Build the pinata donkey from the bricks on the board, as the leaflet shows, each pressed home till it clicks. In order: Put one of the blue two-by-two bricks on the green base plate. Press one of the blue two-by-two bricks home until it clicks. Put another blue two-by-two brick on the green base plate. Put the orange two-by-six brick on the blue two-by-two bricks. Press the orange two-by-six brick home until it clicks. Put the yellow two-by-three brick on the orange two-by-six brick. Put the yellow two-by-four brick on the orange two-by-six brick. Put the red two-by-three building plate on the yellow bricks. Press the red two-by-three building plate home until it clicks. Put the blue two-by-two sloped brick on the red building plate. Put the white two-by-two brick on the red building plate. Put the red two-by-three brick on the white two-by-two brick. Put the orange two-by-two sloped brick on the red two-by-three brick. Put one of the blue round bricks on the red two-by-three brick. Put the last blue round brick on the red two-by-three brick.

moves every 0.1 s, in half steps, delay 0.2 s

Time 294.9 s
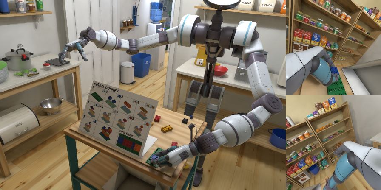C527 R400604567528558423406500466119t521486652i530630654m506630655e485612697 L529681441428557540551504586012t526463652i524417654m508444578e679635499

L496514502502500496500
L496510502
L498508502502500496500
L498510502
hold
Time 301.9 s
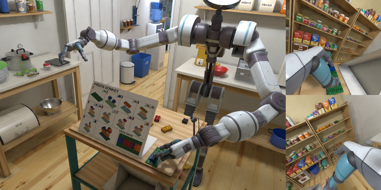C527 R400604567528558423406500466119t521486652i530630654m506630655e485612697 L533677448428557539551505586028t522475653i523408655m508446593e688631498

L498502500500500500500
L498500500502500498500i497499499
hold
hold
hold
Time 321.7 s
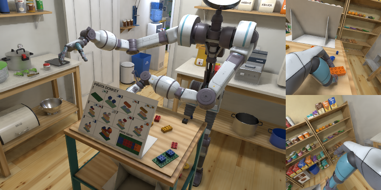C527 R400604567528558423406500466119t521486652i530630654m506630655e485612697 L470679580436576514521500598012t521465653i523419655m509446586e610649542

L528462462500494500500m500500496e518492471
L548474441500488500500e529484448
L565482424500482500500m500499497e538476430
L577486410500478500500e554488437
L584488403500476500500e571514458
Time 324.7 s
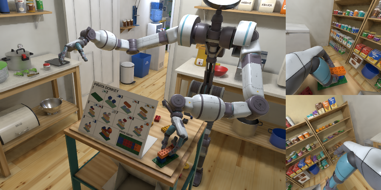C527 R400604567528558423406500466119t521486652i530630654m506630655e485612697 L543673448450576457435500576013t522465653i523419655m509444579e665640504

L498502504498498498500
L498504504498496496500
L498504504
L498504500
L500506500
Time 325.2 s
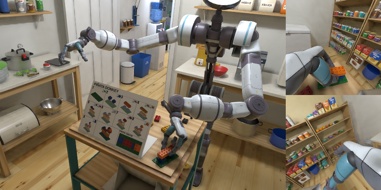C527 R400604567528558423406500466119t521486652i530630654m506630655e485612697 L543674448452576456433501574013t522465653i523419655m509444579e664640504

L500506500
L502506500
L500506500
L500510500
L500514500498500500500
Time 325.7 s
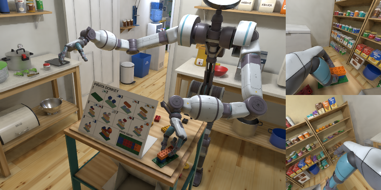C527 R400604567528558423406500466119t521486652i530630654m506630655e485612697 L543675448452576456433502574013t522465653i523419655m509444579e664641505

L500518500498500498500e496500500
L500522500496500496500
L498526500
L498530500498498494500t500479494
L498530498496498494500
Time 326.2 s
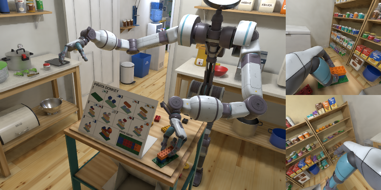C527 R400604567528558423406500466119t521486652i530630654m506630655e485612697 L543676448453575453433505575013t525465653i524419655m509444579e663641505

L498532498
L498530498500500496500
hold
L498522498502500500500
L498516498504500502500
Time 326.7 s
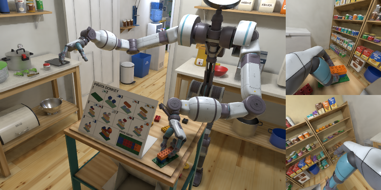C527 R400604568528558423406500466119t521486652i530630654m506630655e485612697 L543677448455575452433508574013t526465653i524419655m509443578e662641505

L498514498
hold
hold
hold
hold
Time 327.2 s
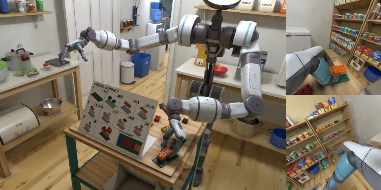C527 R400604567528558423406500466119t521486652i530630654m506630655e485612697 L543677448454575453433507574013t526465653i524419655m509444578e663641505

L498506498t499489497i501511497
L498500498t501500500i500501500
L498498498t500501500i500499500
hold
Lt500500499i500499500
L500498500t500501500
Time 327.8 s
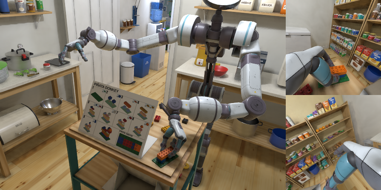C527 R400604567528558423406500466119t521486652i530630654m506630655e485612697 L543677448455576453433506574016t526467653i523417655m509444579e663641505

L500494500t500505500i500495500e500492494
L500490500t498510500i499491499m500501506
L502482500t497507501i499492500m500500507
L502478502i499496500m500500507
L500474500t498500500m500500507
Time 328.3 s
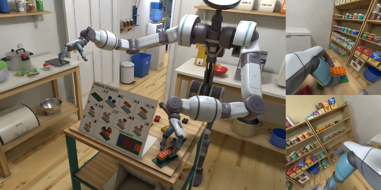C527 R400604567528558423406500466119t521486652i530630654m506630655e485612697 L543675448455576453433506574026t525474653i523410654m509445582e663640504

L500478500m500501506
L500488500t499500500m500501505
hold
hold
hold
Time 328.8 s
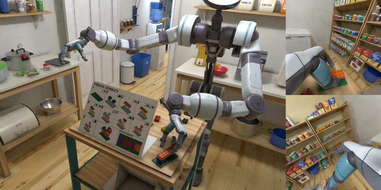C527 R400604567528558423406500466119t521486652i530630654m506630655e485612697 L543670448455576453433506574029t522476653i522408655m509445592e663639503

Lm500500501
L494500504
L483500509
L475502513e474496502
L471502514e472496502
L471500514e470498504
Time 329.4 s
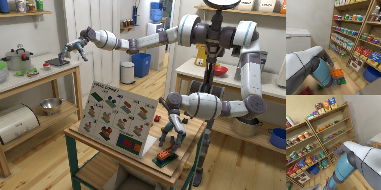C527 R400604567528558423406500466119t521486652i530630654m506630655e485612697 L540670450455576453433506574029t522476653i522408655m509446593e660639504

L473502514e472502506
L477502511
hold
L498502502
hold
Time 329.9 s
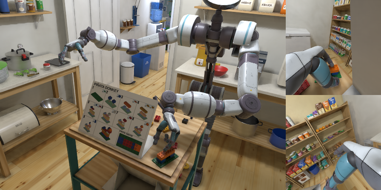C527 R400604567528558423406500466119t521486652i530630654m506630655e485612697 L534670452455576453433506574029t522476653i522408655m509446593e654638505

hold
L500502500
L500506500
L500510500
L500512500
L500510500
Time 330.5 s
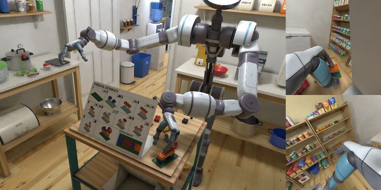C527 R400604567528558423406500466119t521486652i530630654m506630655e485612697 L534670452455576453433506574029t522476653i522408655m509446593e654639505

L500510502
L502510502
L500514502
L500516500i499501500
L500520500i498501500
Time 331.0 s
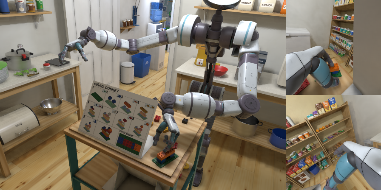C527 R400604567528558423406500466119t521486652i530630654m506630655e485612697 L535672452455575452433507574029t522476653i523408655m509445593e654639506

L500522500
L500524500i497501500
R498502496 L498502498502500500500
hold
Li497502500
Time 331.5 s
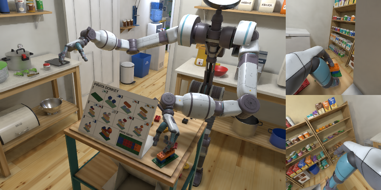C527 R400604567528558423406500466119t521486652i530630654m506630655e485612697 L534672453455575451434508574029t522476653i523408655m509445593e654640506

L500504498i498501500
hold
hold
L500504500504500500500
hold
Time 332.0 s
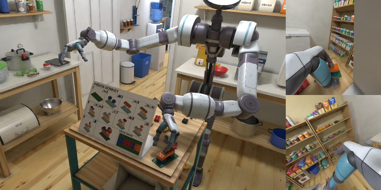C527 R400604567528558423406500466119t521486652i530630654m506630655e485612697 L534672452455575452434508574028t522476653i522409655m509445593e654640506

L500496500i498501499
L500488500
L498480498i498500499
L498480498i499499500
L500488500i500499500
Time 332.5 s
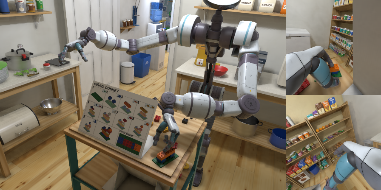C527 R400604567528558423406500466119t521486652i530630654m506630655e485612697 L534670452455576453434507574028t522476653i522409654m509445593e654639505

hold
hold
hold
hold
L502472508i500501500e502488492
L501444518500506502500e507482484
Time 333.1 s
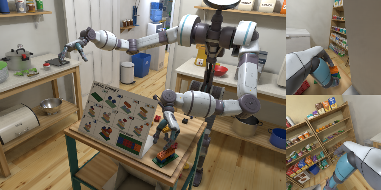C527 R400604567528558423406500466119t521486652i530630654m506630655e485612697 L534668452455576453434507574029t522476653i522408654m509445593e654639505

L494432536500520504500e525480481
L487450551500534506500e543490482
L476464567497548510500e555494485
L469478576497554512500e563496488
R500500500 L477492587499558512500e573500492
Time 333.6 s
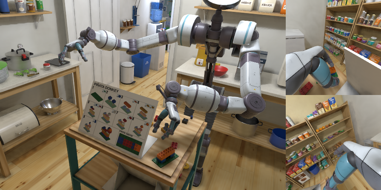C527 R400604567528558423406500466119t521486652i530630654m506630655e485612697 L531655463443573463450505587028t522476653i522409654m509445593e661635501

L491500592501558512500e585500493
L509506593501560514500e599496494
L519508593503560514500e603490494
L523512591505560514500e600484496
L521518589507558512500e590480495
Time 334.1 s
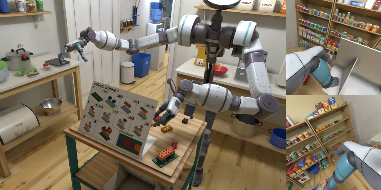C527 R400604567528557423406500466119t521486652i530630654m506630655e485612697 L529654486426567495497504600028t522476653i522409654m509445593e681635499

L517528583507558512500e576476494
L512542575507556510500e558476493
L505562554507550510500e537478492
L496576534508542508500e514482493
L489580521506528504500e494504502
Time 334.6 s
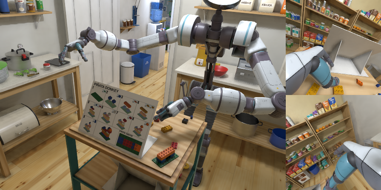C527 R400604567528558423406500466119t521486652i530630654m506630655e485612697 L532662508427559533542501591028t522476653i522409654m509445593e697630498

L485568515e485524511
L489544511e487524511
L494516504
hold
hold
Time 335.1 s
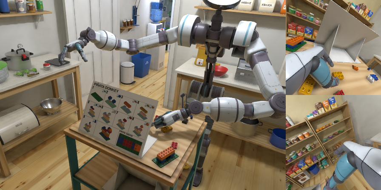C527 R399604567528558423406500466119t521486652i530630654m506630655e485612697 L529676512430557544553500585028t522476653i522409654m509445593e695633499

hold
L500500500
L498500502
L490502507
L479506515
L471514518
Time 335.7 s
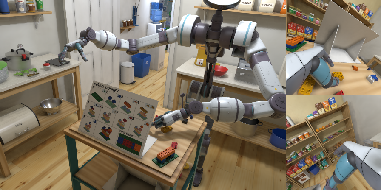C527 R400604567528558423406500466119t521486652i530630654m506630655e485612697 L529676512430557544553500585028t522476653i522409654m509445593e694633500

L471520518
L477524515
L485522511
L494514506
L498504502
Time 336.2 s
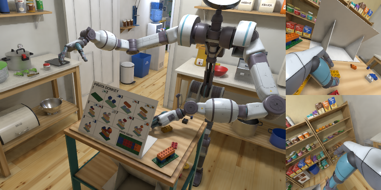C527 R399605567528558423406500466119t521486652i530630654m506630655e485612697 L523680516431557544553500585028t522476653i522409654m509445593e688638503

hold
hold
hold
L500504500t499496500i500502500
L500506500t499494500i500504501
Lt500495500
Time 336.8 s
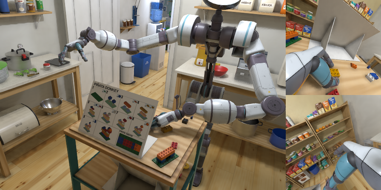C527 R400604567528558423406500466119t521486652i530630654m506630655e485612697 L522682516430557543553500585027t522475653i522410654m509445593e688639503

Lt500495500i500505500
Lt500495500i501507500
Lt500495500i501507500
Lt500495500i501506500
Lt501496499i501505499m500500499
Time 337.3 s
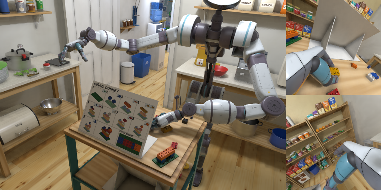C527 R400604567528558423406500466119t521486652i530630654m506630655e485612697 L522682516430557543553500585015t521467654i523417655m509445593e688639503

Lt501489497i502512497m500500496
Lt502482495i503519494
Lt502480494i503520493m500500496
Lt502479494i503521493m500500496
Lm500500496
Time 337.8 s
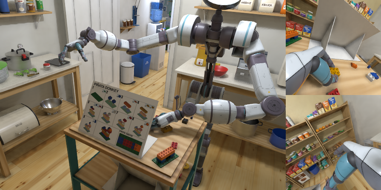C527 R400604567528558423406500466119t521486652i530630654m506630655e485612697 L522682516430557543553500585013t521466653i524420655m509445589e688639503

Li503520494m500500496
Lm500500496
hold
Lm500500496
L500496500
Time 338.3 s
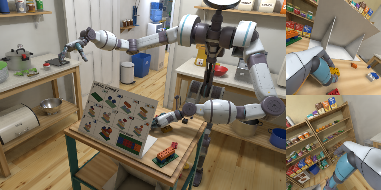C527 R400604567528558423406500466119t521486652i530630654m506630655e485612697 L522682516430557543553500585013t521465653i523420655m509445583e688639503

L500476498e501486490
L500454494500496500500m500499498e503478484
L505444480498488500500e508486492
L510454467500478500500e512506507
L517464443500466500500e515526521
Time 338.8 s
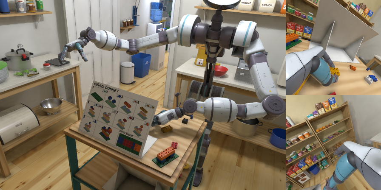C527 R400604567528558423406500466119t521486652i530630654m506630655e485612697 L523675514429557541550500587013t521465653i523420655m509444579e689637502

L521470423500454500500e510538531
L523474411500446500500e500542534
L522476405500444500500e488540533
L522482405500442500500e476538531
L522484405498442500500e464534526
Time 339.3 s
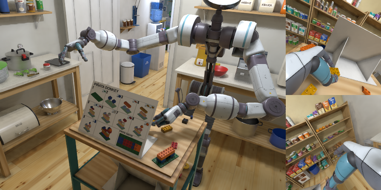C527 R400604567528558423406500466119t521486652i530630654m506630655e485612697 L528667494419557512514499599013t521465653i523420655m509444578e690644508

L520488403498442500500e455530523
L520492401498442500500e443526521
L518494401498442500500e435522518
L518500403498442498500e427516516
L518502403500442498500e421510513
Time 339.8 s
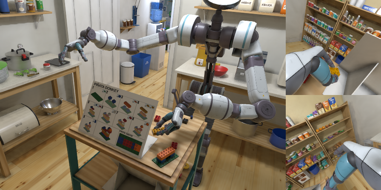C527 R400604567528558423406500466119t521486652i530630654m506630655e485612697 L534664468422557473466499594013t521465653i523420655m509444578e680651513

L516500405500446498500e423502508
L515504419498464498500e446496501
L512508439498480500500e474494496
L508520462
L505530484t504479494
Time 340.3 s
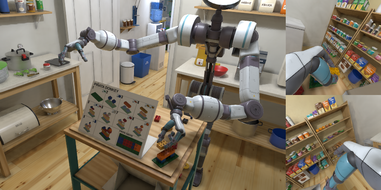C527 R399605567528558423406500466119t521486652i530630654m506630655e485612697 L538665446437557448436499577013t521465653i523420655m509444578e666651514

L502526496
hold
hold
L500502500
hold
